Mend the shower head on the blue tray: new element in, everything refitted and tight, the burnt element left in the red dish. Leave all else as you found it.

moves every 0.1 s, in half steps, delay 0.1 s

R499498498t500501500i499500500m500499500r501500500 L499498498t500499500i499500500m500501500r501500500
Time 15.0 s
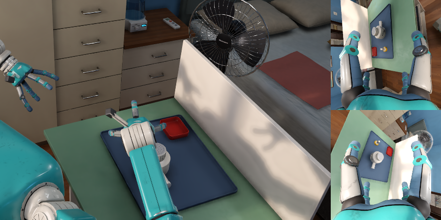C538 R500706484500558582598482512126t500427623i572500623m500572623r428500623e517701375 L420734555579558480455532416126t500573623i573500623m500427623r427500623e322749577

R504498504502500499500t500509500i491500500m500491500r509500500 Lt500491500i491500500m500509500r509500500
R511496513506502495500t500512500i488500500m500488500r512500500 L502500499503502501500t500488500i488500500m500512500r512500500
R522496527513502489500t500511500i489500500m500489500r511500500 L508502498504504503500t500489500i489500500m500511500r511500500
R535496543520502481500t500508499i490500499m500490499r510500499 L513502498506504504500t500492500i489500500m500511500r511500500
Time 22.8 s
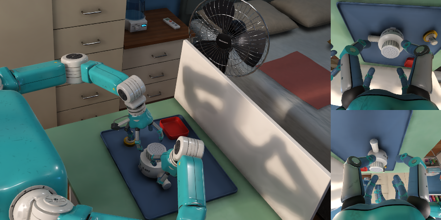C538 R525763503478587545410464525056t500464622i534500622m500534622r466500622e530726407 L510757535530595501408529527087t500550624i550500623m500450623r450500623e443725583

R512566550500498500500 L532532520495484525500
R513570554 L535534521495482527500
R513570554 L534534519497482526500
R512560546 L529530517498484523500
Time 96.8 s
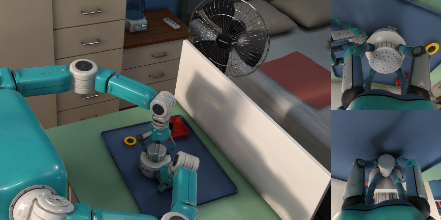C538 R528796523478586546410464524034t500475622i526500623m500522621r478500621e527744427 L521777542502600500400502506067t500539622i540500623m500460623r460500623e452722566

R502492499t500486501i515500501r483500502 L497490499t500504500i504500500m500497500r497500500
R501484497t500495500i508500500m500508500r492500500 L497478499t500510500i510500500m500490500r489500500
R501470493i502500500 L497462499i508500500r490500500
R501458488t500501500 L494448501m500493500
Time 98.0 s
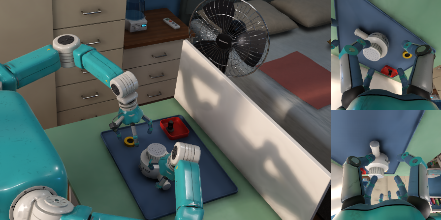C538 R524771506478587545409465523065t500461623i539500623m500539623r461500623e530732411 L498758541526597501406525478088t500550622i550500623m500449623r449500623e435713590

R484464463 L451482495496484487500
R488478477 L470488497496490491500
R495488489 L486494498498494496500
hold
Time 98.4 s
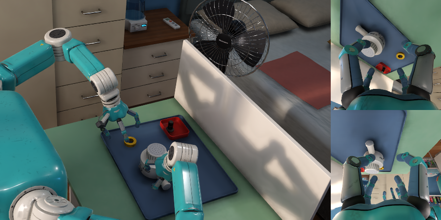C538 R521764499478587545409465523065t500461623i539500623m500539623r461500623e530727403 L489755541535594502412533466088t500550622i550500623m500449623r449500623e428711597

hold
hold
hold
hold
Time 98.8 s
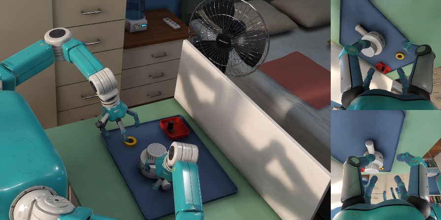C538 R521764499478587545409465523065t500461623i539500623m500539623r461500623e530727403 L489755541534594502412533466088t500550622i550500623m500449623r449500623e427711597

hold
hold
hold
L497496499
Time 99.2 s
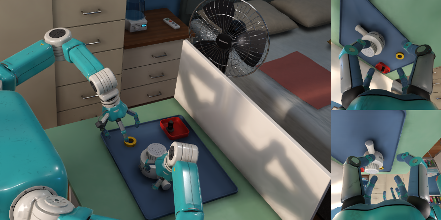C538 R521764499478587545409465523065t500461623i539500623m500539623r461500623e530727403 L489755541534594502412533466088t500550622i550500623m500449623r449500623e427711597

done
